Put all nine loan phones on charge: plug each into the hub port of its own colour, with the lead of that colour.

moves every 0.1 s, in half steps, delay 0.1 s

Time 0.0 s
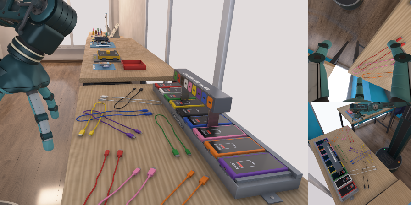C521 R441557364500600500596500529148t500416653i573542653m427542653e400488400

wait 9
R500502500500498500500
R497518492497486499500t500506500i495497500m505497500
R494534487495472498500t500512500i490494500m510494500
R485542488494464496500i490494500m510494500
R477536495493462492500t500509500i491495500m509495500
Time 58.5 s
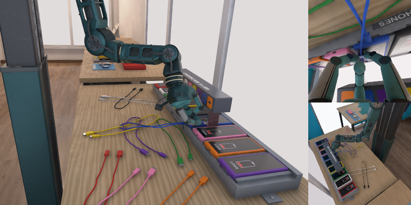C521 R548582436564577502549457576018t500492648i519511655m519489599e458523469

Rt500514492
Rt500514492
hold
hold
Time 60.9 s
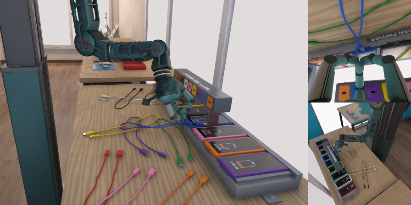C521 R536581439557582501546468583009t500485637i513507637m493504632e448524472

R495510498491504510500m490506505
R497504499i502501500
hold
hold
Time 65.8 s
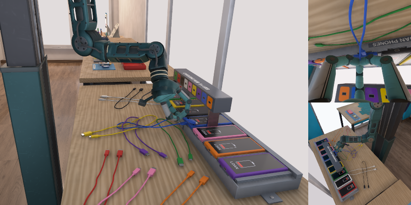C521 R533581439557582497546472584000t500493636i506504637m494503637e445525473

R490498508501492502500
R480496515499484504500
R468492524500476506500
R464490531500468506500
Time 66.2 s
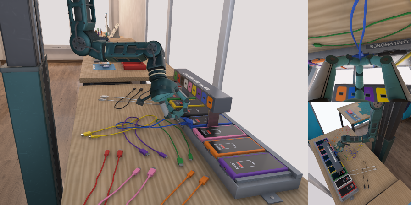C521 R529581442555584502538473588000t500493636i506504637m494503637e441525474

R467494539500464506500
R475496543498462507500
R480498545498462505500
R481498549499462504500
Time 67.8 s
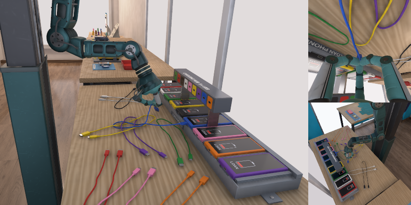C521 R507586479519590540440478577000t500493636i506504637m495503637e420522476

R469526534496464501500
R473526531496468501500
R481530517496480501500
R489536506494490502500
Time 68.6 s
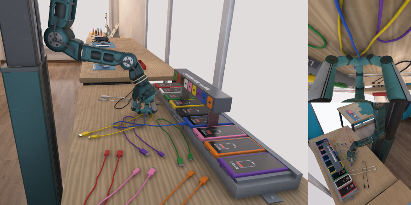C521 R500598484507593537424481562000t500493636i506504637m495503637e420522474

R500500500
hold
hold
hold
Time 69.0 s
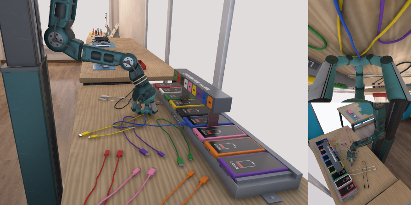C521 R500598484507593537424481562000t500493636i506504637m495503637e420522474

Rt500510493i487492488
R500498500t500505495i493496492m507496492
R500500500t500493499i504502497m495503497
Rt500486501i512507499m487507499
Rt500485502i513508500m486508500
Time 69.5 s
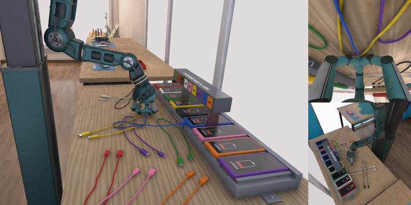C521 R500598484507593537424481562001t500490635i508504635m493504635e420522474

Rt500488501i512507502
Rt500492500i505503501m495503501
R500498500
R500482500501500502500
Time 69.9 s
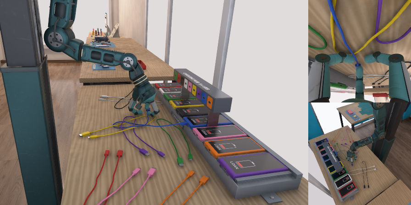C521 R500598484507593537424481562029t500477636i520511636m481511636e419522474

R502466506502500506500t500498501
R507458527508500504500t500502500
R511460551513500502500t500503500
R510468554513500500500
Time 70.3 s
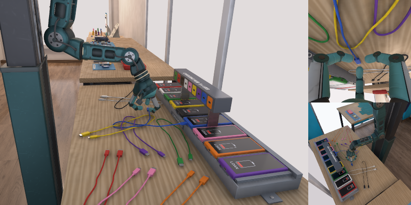C521 R501591488505592540425478562030t500475636i520511636m481511636e420522473

R508480542510500499500t500502500
R505490521
R501496508
hold
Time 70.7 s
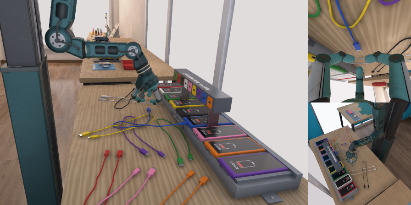C521 R503587495506589545425474560028t500478636i520511636m481511636e421522471

hold
hold
R501508497500494500500
R503514497501484497500
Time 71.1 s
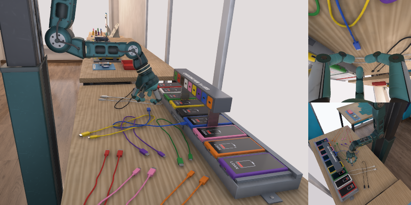C521 R502587495505589545424474559028t500478636i520511636m481511636e421522471

R505520496503474497500
R504524494505468496500
R504526494505470496500
R502526495503476497500
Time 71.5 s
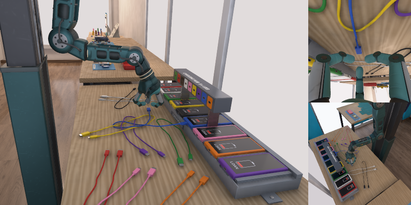C521 R503592494498588548413475542028t500478636i520511636m481511636e424523474

R501524497501486497500
R499524498499494498500
hold
R500506500
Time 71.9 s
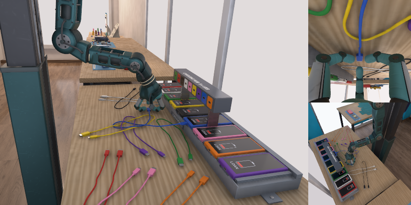C521 R503597494496588548410476536028t500478636i520511636m481511636e426523474

R500500500500500500500
R500500500
hold
Rt500502500i498499500m502499500
R500502500t500504500i496498500m504498500
Rt500504500
R500502500t500504500i496498500m504498500
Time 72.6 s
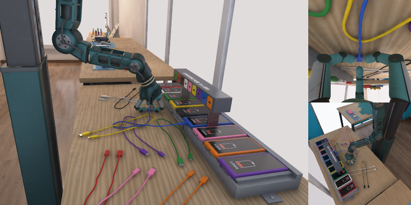C521 R503597494496588548410476536023t500481636i517510636m483510636e426523474

Rt500504500i496498500m504498500
Ri496498500m504498500
Rt500499500i500500499m504497500
Ri500500499m504497500
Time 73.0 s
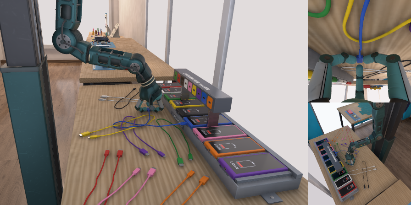C521 R503597494496588548410476536017t500483637i516509637m487508637e426523474

Rm504497500
R500502500497500499500t500499500m504497500
R500502500494500500500m505497500
R500504500489500500500
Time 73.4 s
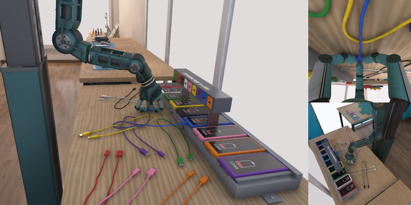C521 R503597494496588547410477536014t500482637i516509636m492505637e426523474

R500506500487500500500t500503499i497498499m503498498
R498508501487500498500t500507496i491495495m508496494
R500508500487500500500t500511493i486492490m512493489
R500504500t500512493i485491489m512493490
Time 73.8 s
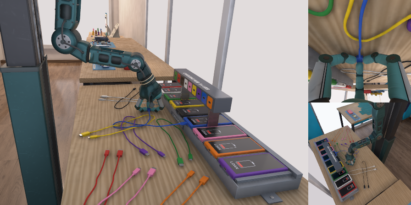C521 R503598494497592539410481538010t500483636i515509636m496502633e426523473

R500498500498500501500t500512492i484491488
R498490501m503498498
R498482501t500509494i488493491m497502504
R500476500t500506496i492495495m493504507
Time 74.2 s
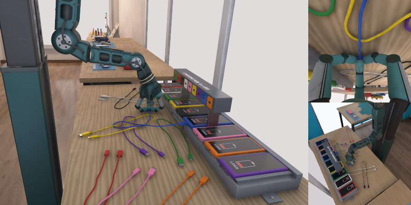C521 R503597494496593537410481539011t500483637i515509636m506497625e425523472

R500474500
R500478500
R501486502m499501501
Rt500507496i490494494m502499499
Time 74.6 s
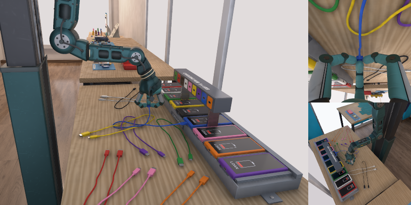C521 R503592494497593537410481539007t500483637i515509637m500500631e424523472

Rt500508495i489494492m503498498
Ri488493491m504498497
Rt500506496i492496494m498501501
R501496497i490495493m498501501
